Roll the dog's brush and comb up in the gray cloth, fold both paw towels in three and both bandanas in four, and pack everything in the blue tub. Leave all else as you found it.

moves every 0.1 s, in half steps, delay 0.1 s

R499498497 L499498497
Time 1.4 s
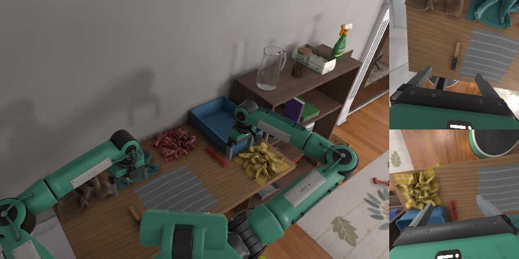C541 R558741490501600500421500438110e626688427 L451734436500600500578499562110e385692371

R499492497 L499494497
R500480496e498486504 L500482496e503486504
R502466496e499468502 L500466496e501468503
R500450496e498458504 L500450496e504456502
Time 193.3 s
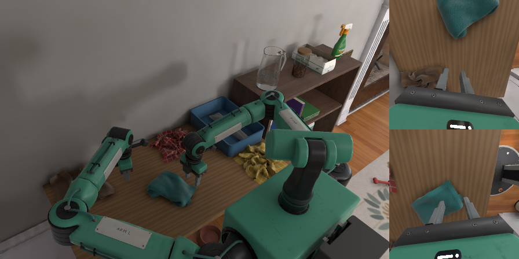C541 R509766470500600500569500428048e589695514 L440752461499600500535500406028e425690370

R505502498502502505500
R510508498502502510500
R516514499502506514500
R519520498502508521500
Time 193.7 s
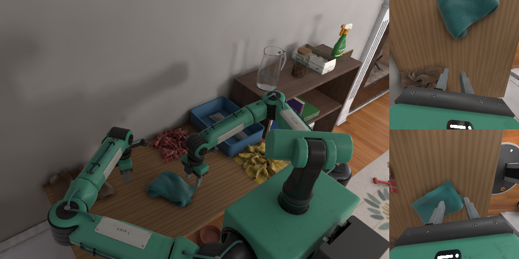C541 R510767470496600501568503427048e591695514 L440752461499600500535500406028e425690370

R521522499503508524500
R521520498503508524500
R520520497502508521500
R520522497502508521500
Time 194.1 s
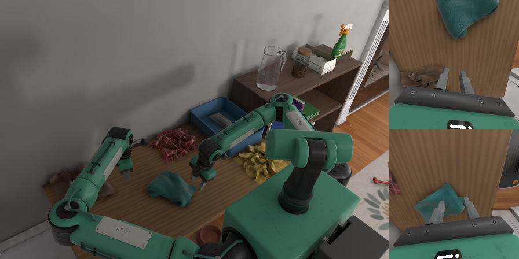C541 R514772470479598504562516423048e601700517 L441752461499600500535500406028e425690370

R519520498503508524500
R521520499503508524500
R521518499502508523500
R520518497502508521503
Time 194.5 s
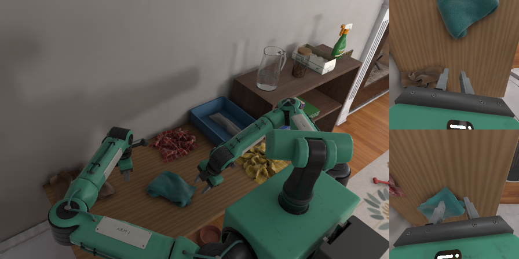C541 R518777470464593507553527420048e611706518 L441752461499600500535500406028e425690370

R515514497502506517500
R510508498501504512500
R505502498
hold
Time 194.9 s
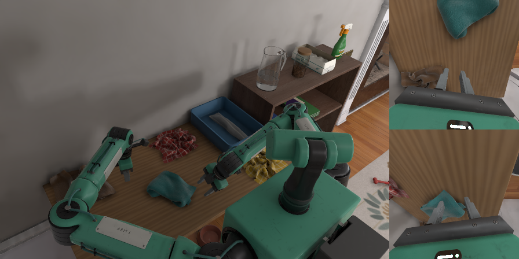C541 R521779469454588509547533418051e619712517 L441752461499600500535500406028e425690370

hold
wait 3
R497496496499504497500 L497498496500498500500
R491492495497510496507e475494501 L494498495
R486488493493518492500e463492501 L488498492501496498500
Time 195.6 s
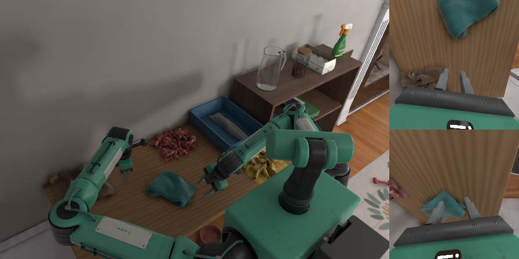C541 R520779469455589510545532417051e619712517 L440752461499600500536500407028e425690370

R482484491489524490507e455492500 L483498489501494498500
R480484487489526490500 L480498487500494500500
R479484489490526488506 L480498487500494500500
R479488489490526488500 L478498486500494500500
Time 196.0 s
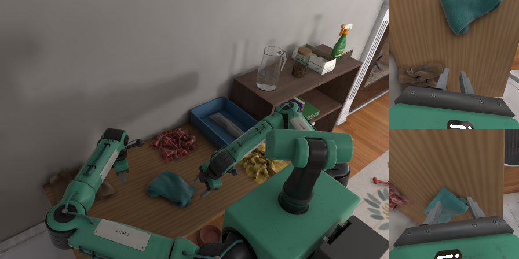C541 R516776467463592511532523408070e610710517 L436752459500600500539500408028e425690367

R479488489489526490505 L475498487500494500500
R480492487488526489500 L475498487500494500500
R480492490489526487509 L475498487500492500500
R479494489490526488500 L473498486500492500500
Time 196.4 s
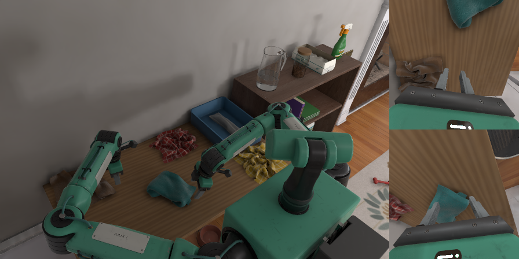C541 R511774465473596509515513402084e600711516 L431752457500600500543500410028e424691364

R479494489489526490500 L472498485500494500500
R480498487489526490500 L472498485502494501500
R477498488490526488500e456500489 L470500484502492501500
R474500489493526487500 L466502483500488500500e498496490
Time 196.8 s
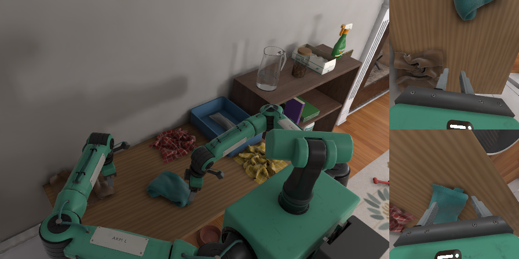C541 R506774463483598506497506400084e592712513 L424752454500600501548500412028e423691361

R470502489493526487500 L463504481500486500500e497498487
R471504487492528489500 L458502481500486500500
R474506489494528490500 L458506481500486500500
R482508491495526488500 L464508482499486502500
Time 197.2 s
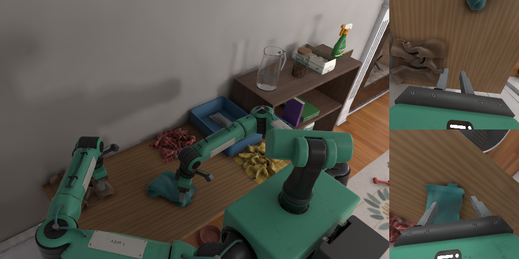C541 R500775460493600503477501403084e582712510 L416754450501600501556500417028e422691357

R488508494494524490500 L472504485499488502500
R496512495496516494500 L477502488
R501516498 L482502491500498500500
R503520499 L486502493
